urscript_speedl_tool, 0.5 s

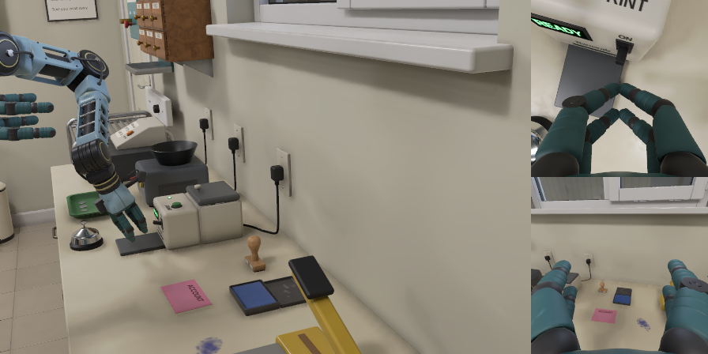R -365 156 916, 86 7 51, 51 0 -86, 112, tips 19 -66 131, 19 66 131, -19 66 131, -19 -66 131. L -340 525 1342, 31 93 22, 58 0 -81, 0, tips 18 6 131, 19 -7 132, -19 -7 131, -19 7 131. Camera 1447, -1 29 96, 100 5 0

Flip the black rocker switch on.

speedl(in_tool([0.000, 0.001, 0.000, 0.00, 0.00, 0.00]), a=5) # right
rq_move(0) # right
set_thumb([0.000, 0.000, 0.000]) # right
set_index([0.000, 0.000, 0.000]) # right
set_middle([0.000, 0.000, 0.000]) # right
set_ring([0.000, 0.000, 0.000]) # right
speedl(in_tool([-0.065, 0.120, -0.153, 0.00, 0.07, 0.00]), a=5) # left
rq_move(9) # left
set_thumb([0.000, 0.107, -0.001]) # left
set_index([0.000, -0.109, -0.002]) # left
set_middle([0.000, -0.106, 0.000]) # left
set_ring([0.000, 0.106, 0.000]) # left
